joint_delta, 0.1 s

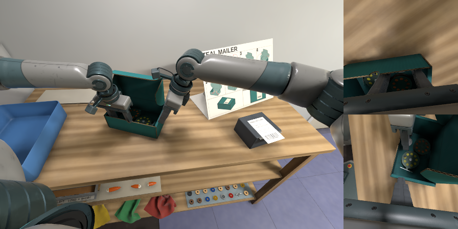R joints 92 -2 -91 90 96 -68 168, 502 248 85, -7 35 -93, 97 23 1, 0. L joints 109 76 -119 130 78 -75 62, 471 421 20, 17 2 -99, -13 99 0, 57. Torso joints 581. Base. Head 24 44. Camera 128 48 530, 66 28 -70, 40 -92 1

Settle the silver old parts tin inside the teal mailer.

R496495494494499497498500 L498500500498499502499500 B500500500 E501500
